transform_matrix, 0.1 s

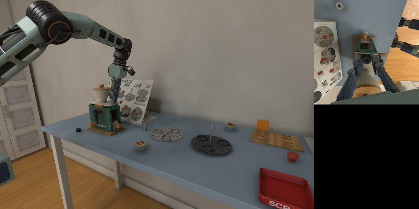R 571 -94 193, -7 25 -96, -96 -27 0, 25. Base. Camera -80 -693 373, 86 45 -25, 46 -89 -2
matrix: 0.263 -0.962 -0.075 0.571 -0.928 -0.273 0.253 -0.094 -0.264 0.003 -0.965 0.193; gripper: 0.025
base: 0.000 0.000 0.000

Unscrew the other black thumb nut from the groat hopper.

matrix: 0.663 -0.727 -0.177 0.572 -0.700 -0.686 0.196 -0.092 -0.264 -0.006 -0.965 0.192; gripper: 0.020
